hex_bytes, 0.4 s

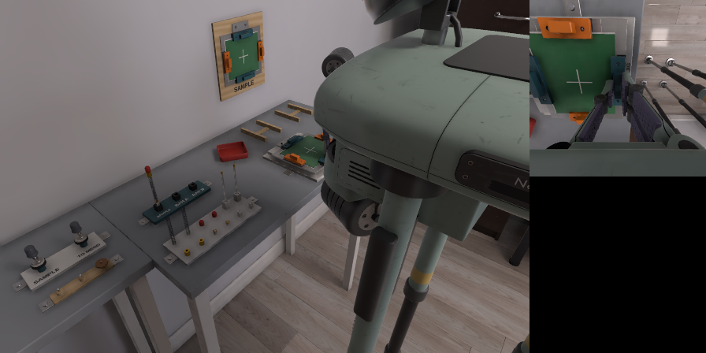R 172 513 849, 0 100 1, 75 1 -66, 11. Base. Camera 567, -2 58 82, 100 3 0

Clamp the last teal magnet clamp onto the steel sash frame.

8008017FC800800800FFF800800800
